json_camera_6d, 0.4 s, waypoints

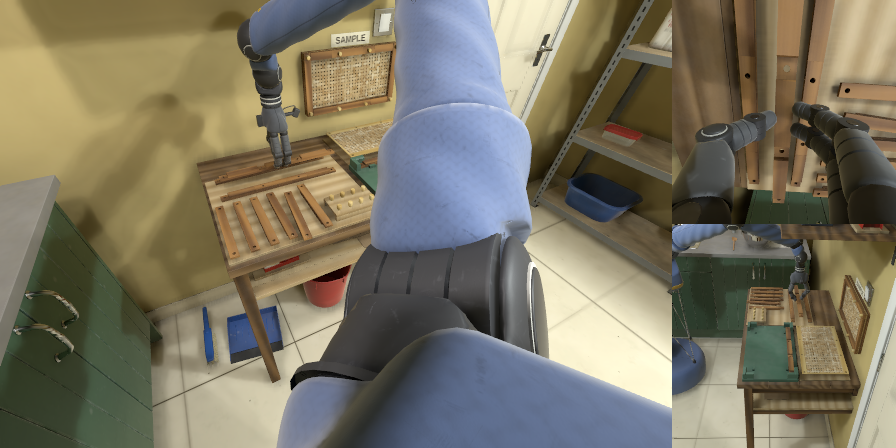R -189 -215 984, -1 74 68, 45 61 -65, 19, tips 0 -21 176, 15 20 178, -15 20 178. Base. Head -63 42. Camera 582, 0 -74 -67
{"arm": {"position": [-0.189, -0.215, 0.984], "rotation": [0.893, -0.297, 0.337, 0.449, 0.609, -0.654], "gripper": 0.019, "thumb": [0.000, -0.021, 0.176], "index": [0.015, 0.020, 0.178], "middle": [-0.015, 0.020, 0.178]}, "base": [0.000, 0.000, 0.000], "head": [-1.098, 0.729]}

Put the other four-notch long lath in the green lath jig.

{"arm": {"position": [-0.041, -0.217, 0.963], "rotation": [0.893, -0.298, 0.336, 0.449, 0.605, -0.657], "gripper": 0.004, "thumb": [0.000, -0.007, 0.170], "index": [0.015, 0.010, 0.174], "middle": [-0.015, 0.011, 0.174]}, "base": [0.000, 0.000, 0.001], "head": [-1.098, 0.729]}
